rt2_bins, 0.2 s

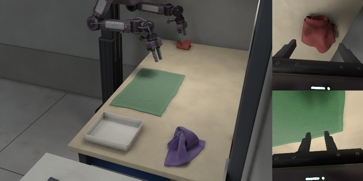R 375 -255 933, 37 -7 -93, 17 98 -1, 34. L 358 296 887, 25 12 -96, -17 98 8, 110. Base. Camera 1020 -1910 1737, -38 78 -50, 90 44 0

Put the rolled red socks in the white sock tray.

0 128 128 128 128 128 128 176 133 132 106 118 146 126 0 128 128 128
